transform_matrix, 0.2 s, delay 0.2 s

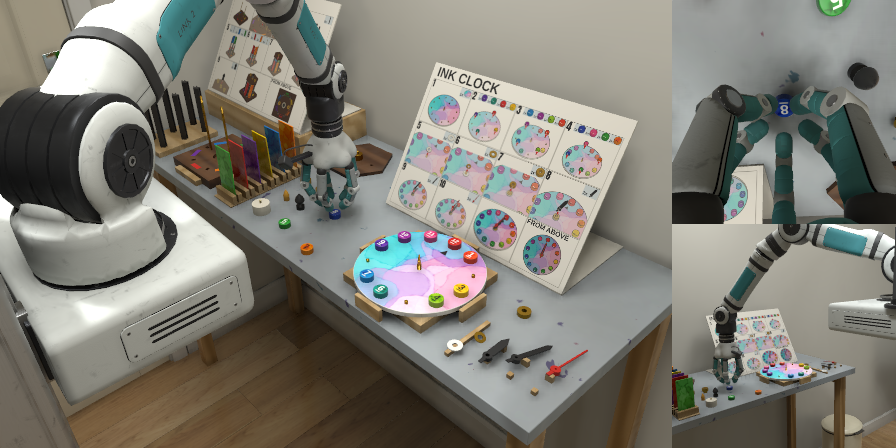R 580 329 43, -1 0 -100, 84 53 -1, 30, tips 0 -23 146, 22 -7 146, 13 18 146, -13 18 147, -22 -8 147. Base. Camera -62 -584 721, 48 68 -55, 79 -61 -7
matrix: -0.535 0.845 -0.005 0.580 0.845 0.535 -0.003 0.329 0.001 -0.006 -1.000 0.043; gripper: 0.030; thumb: 0.000 -0.023 0.146; index: 0.022 -0.007 0.146; middle: 0.013 0.018 0.146; ring: -0.013 0.018 0.147; little: -0.022 -0.008 0.147
base: 0.000 0.000 0.000

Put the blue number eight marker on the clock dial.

matrix: -0.535 0.845 0.004 0.580 0.845 0.535 0.001 0.328 -0.001 0.003 -1.000 0.017; middle: 0.013 0.019 0.146; ring: -0.014 0.019 0.147
